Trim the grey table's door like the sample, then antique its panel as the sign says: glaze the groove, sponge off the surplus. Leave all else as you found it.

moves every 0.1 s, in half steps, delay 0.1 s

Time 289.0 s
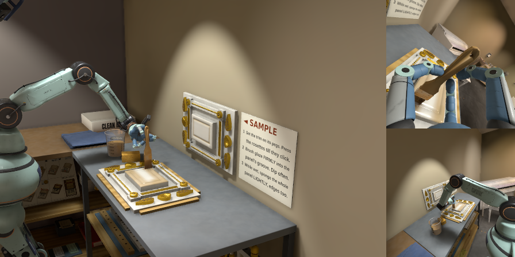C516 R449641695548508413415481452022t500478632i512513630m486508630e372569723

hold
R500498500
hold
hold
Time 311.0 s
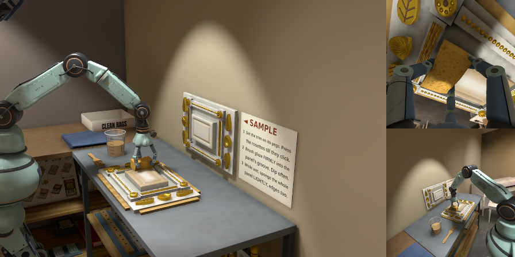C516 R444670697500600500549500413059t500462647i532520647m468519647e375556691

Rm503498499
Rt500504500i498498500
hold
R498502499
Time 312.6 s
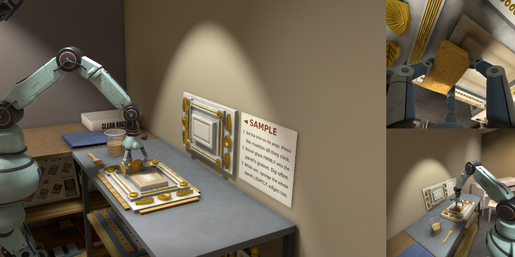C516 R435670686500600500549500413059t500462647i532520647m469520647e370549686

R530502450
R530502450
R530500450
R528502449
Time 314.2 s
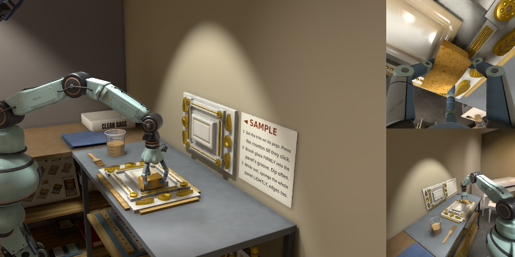C516 R462670645500600500549500413060t500462647i532520647m468520647e383573664

R540502531
R526502540
R504502546
R486500550
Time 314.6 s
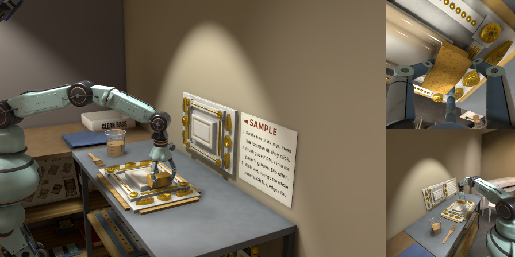C516 R469670652500600500549500413060t500462647i532520647m468520647e387582666

R474500552
R471502553
R472502551
R470500550
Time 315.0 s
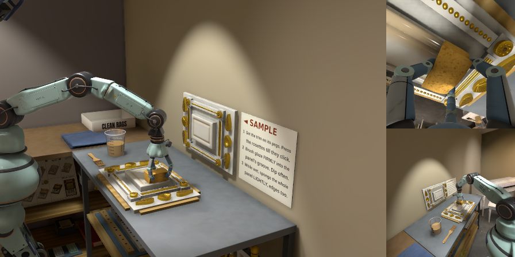C516 R463670664500600500549500413060t500463647i532520647m468520647e385574672

R470500550
R472502551
R473502549
R472500551
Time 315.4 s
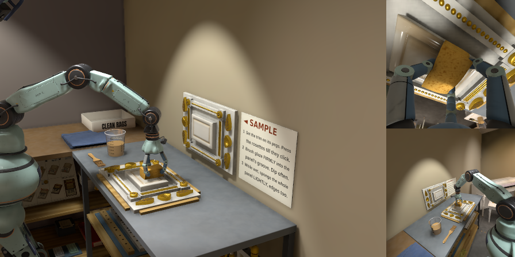C516 R457670674500600500549500413060t500463647i532520647m468520647e382566678

R473500549
R473500549
R473502549
R472500551
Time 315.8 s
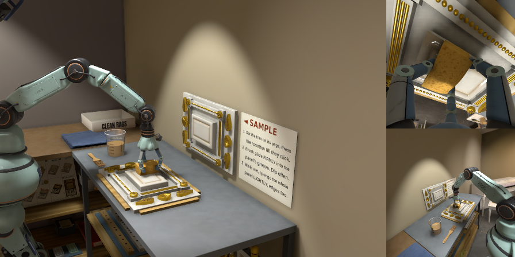C516 R451670685500600500549500413060t500463647i532520647m468520647e378560684

R470500550
R472500551
R474500547
R477498542
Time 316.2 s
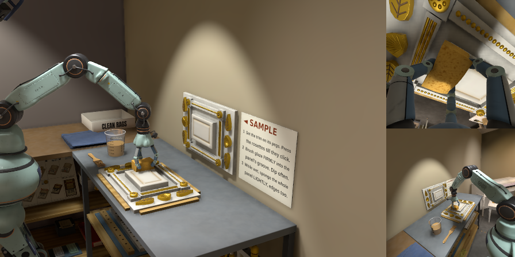C516 R445670696500600500549500413060t500463647i532520647m468520647e375556689

R486498525
hold
R500500500
hold
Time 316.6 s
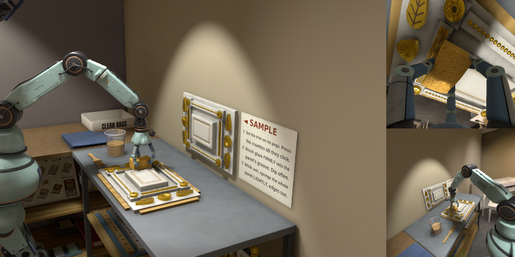C516 R442669701500600500549500413060t500463647i532520647m468520647e374554692

R499498502
R495484509
R491468516
R491468516
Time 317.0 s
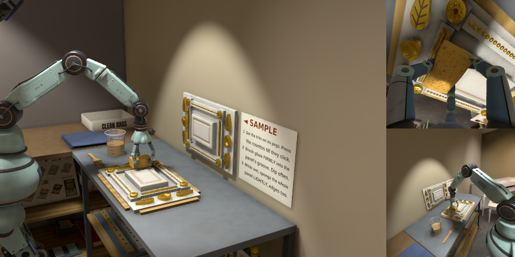C516 R442667702500600500549500413060t500463647i532520647m468520647e373553693

R493476512
hold
R499496502
hold
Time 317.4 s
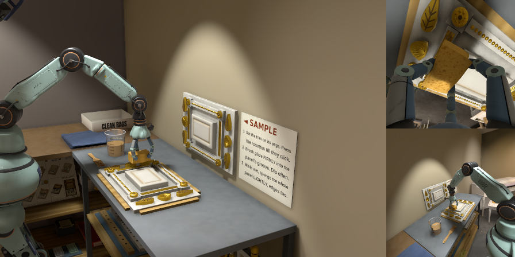C516 R440663704500600500549500413060t500463647i532520647m468520647e370550694

hold
R500488500499502502500
R500478504
R495472518500504500500
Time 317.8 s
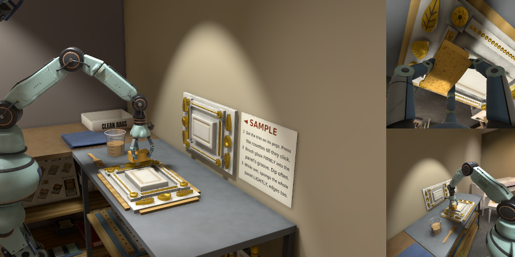C516 R440661704499600500549500413060t500463647i532520647m468520647e370550694

R487472532500506500500
R478478552500508500500
R472486571500510500500
R468498587500514500500
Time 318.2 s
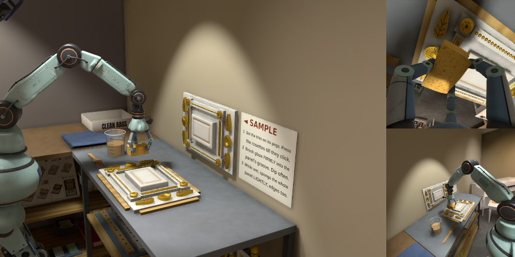C516 R437656713500600500544500410060t500463647i532520647m468520647e367546697

R463512592500516500500
R463526592500518500500
R465538588500518500500
R469546581500516500500
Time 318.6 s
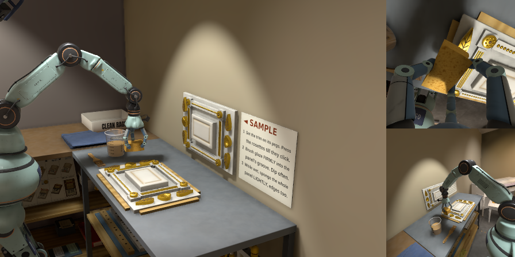C516 R429659733500600499532500405060t500463647i532520647m468520647e363546706

R471550573502514501500
R478546556502510501500
R483540543501506498500
R488528530501504498500
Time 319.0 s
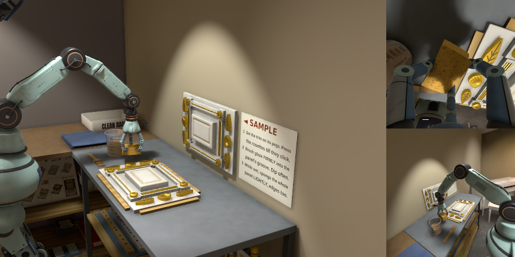C516 R423669748499600500523500403060t500462647i532520647m468520647e364552715

R491518520
R497510510
hold
hold
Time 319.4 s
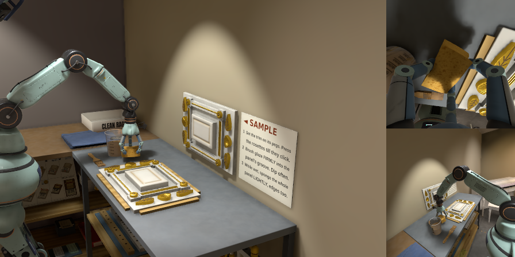C516 R422673751500600500522500402060t500463647i532520647m468520647e364555718

R500498500500502500500
hold
R500500500
hold
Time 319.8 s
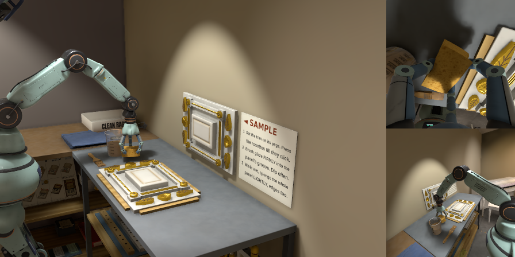C516 R422673752500600500521500402060t500463647i532520647m468520647e364554718

R500510500
R500518500
R500524500
R498526499
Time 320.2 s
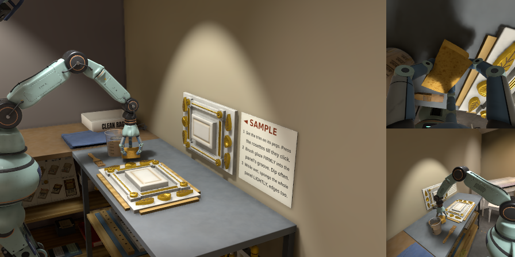C516 R422675752500600500521500402060t500462647i532520647m468520647e365556719

R498524499
R500518500t500503499
R500510500t500498500i502499500m498499500
Rt500490500i509504500m491504500
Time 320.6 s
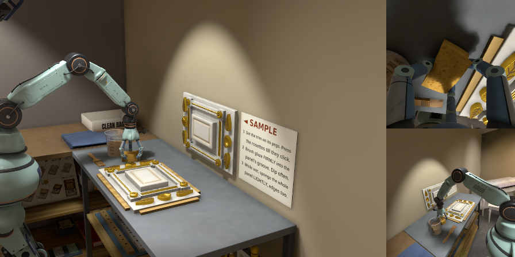C516 R422680751500600500521500402060t500462647i532520647m468520647e367558720

Rt500486499i513506499m486506499
Rt500487499i512506499m487506499
hold
Rt500497500m497502500
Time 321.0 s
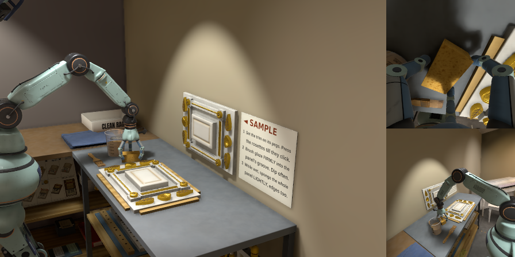C516 R422680751500600500521500402089t500447647i545526647m455526646e367559720

Ri501500500
Rt500501500
hold
hold
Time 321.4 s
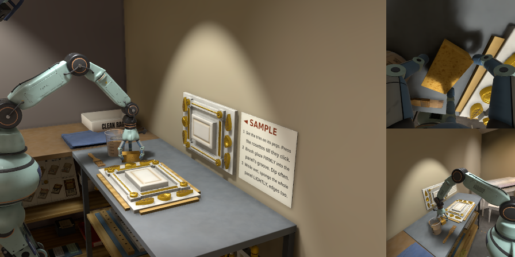C516 R422680751500600500521500402092t500446647i547527646m453527646e367559720

R500490500
R500478500
R500462500
R498450499t500494500i505503500m495503500
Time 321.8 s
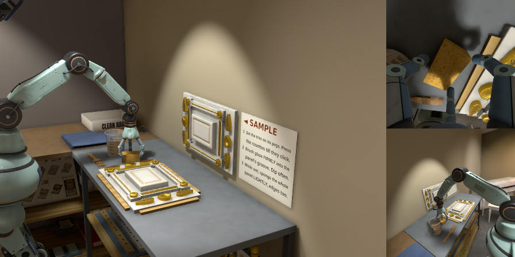C516 R422677751500600500521500402092t500446647i547527646m453527646e366557719

R493434496t500491500i508505500m492504500
R487424491i507504500m493504500
R478422486
R474428485
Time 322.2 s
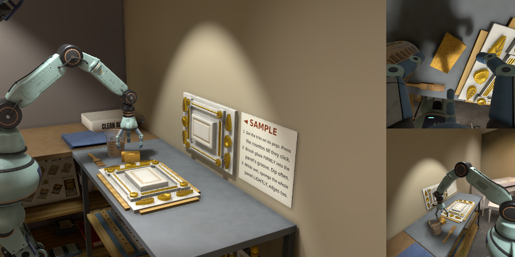C516 R420662750500600500521500402108t500438647i554531647m446531647e361548716

R474438485
R477454487
R485466490
R489478494
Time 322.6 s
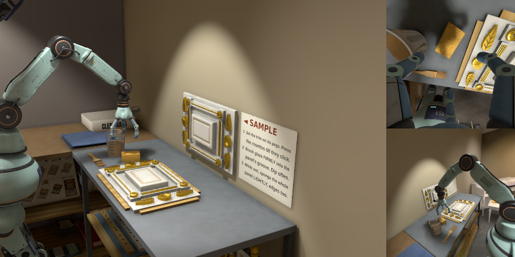C516 R414650747500600500521500402110t500437647i554531647m446531646e353539712

R495490497
hold
hold
hold
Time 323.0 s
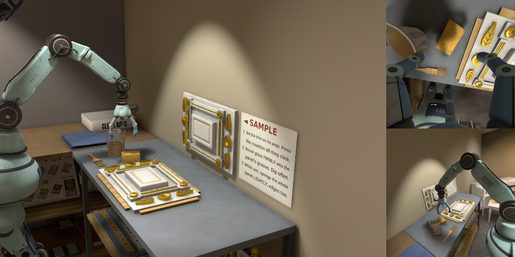C516 R413648746500600500521500402110t500437647i554531647m446531646e351537710

hold
hold
hold
hold
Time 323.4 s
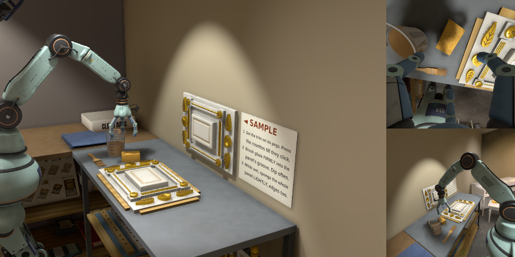C516 R413648746500600500521500402110t500437647i554531647m446531646e351537710

hold
hold
hold
hold
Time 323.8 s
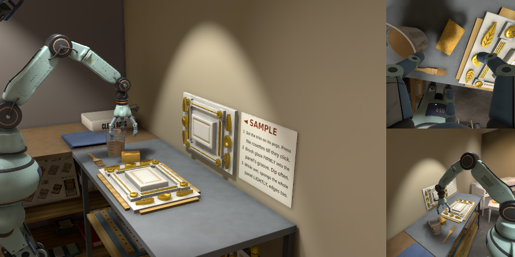C516 R413648746500600500521500402110t500437647i554531647m446531646e351537711

hold
hold
hold
hold
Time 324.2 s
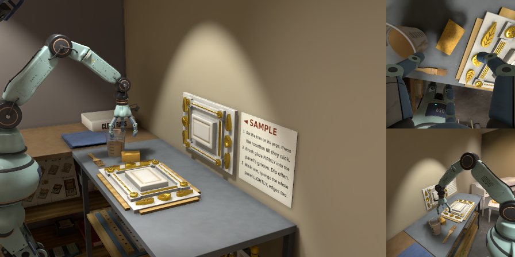C516 R413648746500600500521500402110t500437647i554531647m446531646e351537711

done
